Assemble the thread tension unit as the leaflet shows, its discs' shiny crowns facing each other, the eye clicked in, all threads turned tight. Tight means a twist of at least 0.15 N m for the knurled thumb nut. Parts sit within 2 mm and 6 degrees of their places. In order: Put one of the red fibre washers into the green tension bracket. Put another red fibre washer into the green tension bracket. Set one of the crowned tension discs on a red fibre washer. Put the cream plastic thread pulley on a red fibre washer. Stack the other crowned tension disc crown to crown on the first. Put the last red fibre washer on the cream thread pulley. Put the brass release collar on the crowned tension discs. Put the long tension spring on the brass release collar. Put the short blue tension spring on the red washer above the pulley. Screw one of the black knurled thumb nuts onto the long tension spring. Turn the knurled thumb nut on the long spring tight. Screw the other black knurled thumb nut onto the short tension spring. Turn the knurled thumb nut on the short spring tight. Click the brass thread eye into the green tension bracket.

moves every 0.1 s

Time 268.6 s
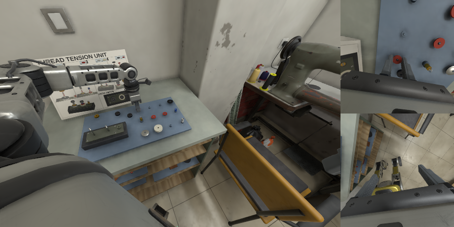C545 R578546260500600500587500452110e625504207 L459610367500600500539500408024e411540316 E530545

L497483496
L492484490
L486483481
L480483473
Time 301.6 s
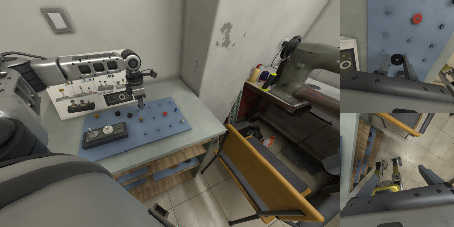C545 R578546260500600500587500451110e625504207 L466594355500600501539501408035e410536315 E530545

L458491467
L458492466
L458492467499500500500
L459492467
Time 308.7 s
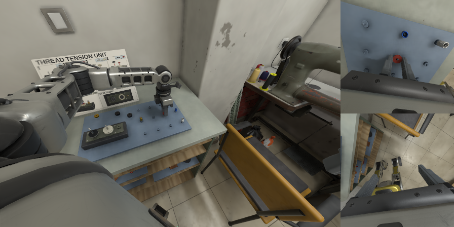C545 R578546260500600500587500452110e625504207 L497611360500600500539500408024e433546328 E530545

hold
hold
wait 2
L500494499
L499487499
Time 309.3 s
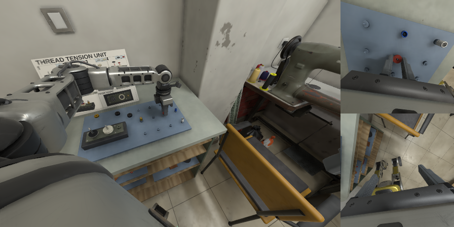C545 R578546260500600500587500452110e625504207 L497609360500600500539500408023e433545328 E530545

L495484497e493490499
L488484493
L476485487
L465485481
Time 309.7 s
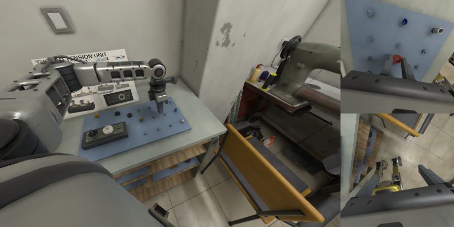C545 R578546260500600500587500452110e625504207 L489602356500600500538500408023e426541326 E530545

L458486477
L455487475
L454488474
L454488474
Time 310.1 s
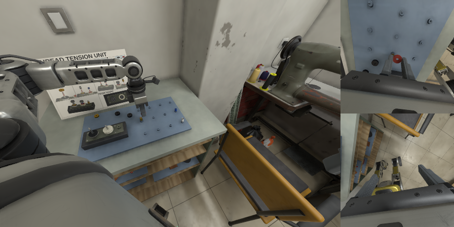C545 R578546260500600500587500452110e625504207 L470596345500600501539500408023e408537314 E530545

L453489474
L453489474
L454491474
L455493475
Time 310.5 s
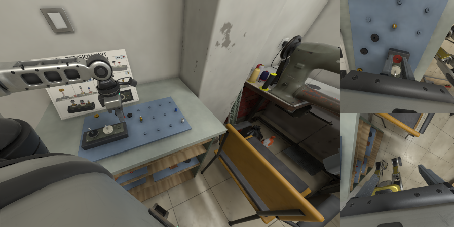C545 R578546260500600500587500452110e625504207 L450592333500600501538500408023e393531294 E530545

L460495478
L468497482e487494462
L478501488
L487503494
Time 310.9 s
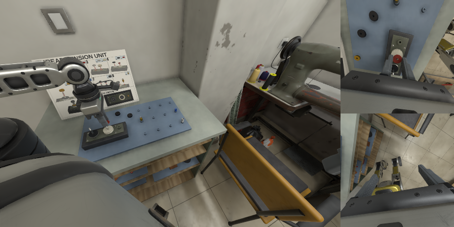C545 R578546260500600500587500452110e625504207 L438592326500600500538500408023e387528277 E530545

L494503497
L498501499
hold
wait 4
L500503500
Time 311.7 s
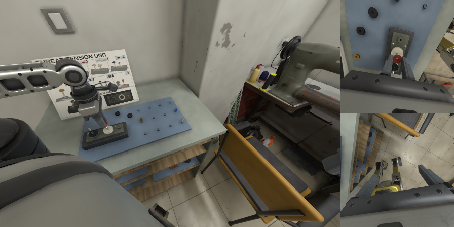C545 R578546260500600500587500452110e625504207 L437592325500600500538500408023e386528275 E530545

L500506500
L499508500
L500510500
L500515500
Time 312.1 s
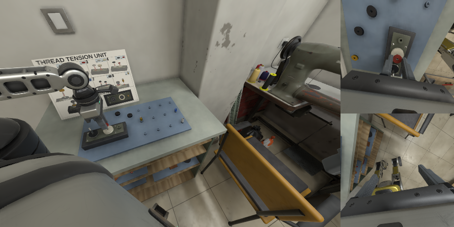C545 R578546260500600500587500452110e625504207 L437596325500600500538500408023e386528276 E530545

L500518500
L500513500
L500505500500500500510
hold
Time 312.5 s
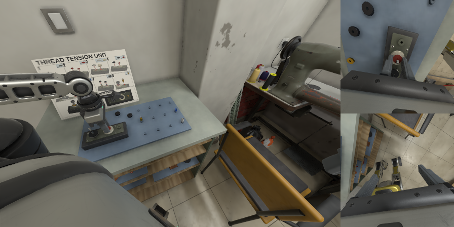C545 R578546260500600500587500452110e625504207 L437601325500600500539500408023e387527277 E530545

hold
hold
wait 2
L500485500
L499471501
